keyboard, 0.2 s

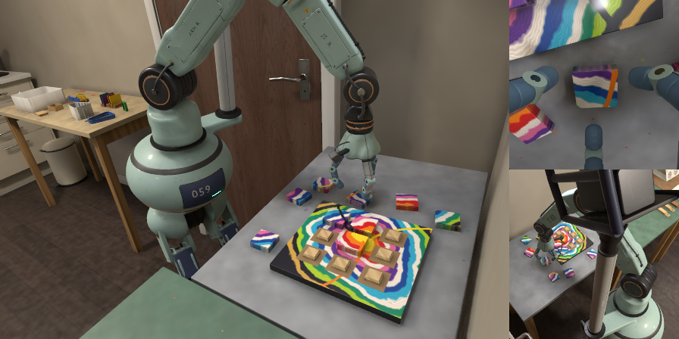R 209 466 722, 0 100 -1, -17 1 99, 68, tips 0 -42 147, 36 20 146, -36 21 147. Base. Camera 525, -5 48 88, 99 11 0

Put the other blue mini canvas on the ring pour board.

> d4 f13 w5 q2
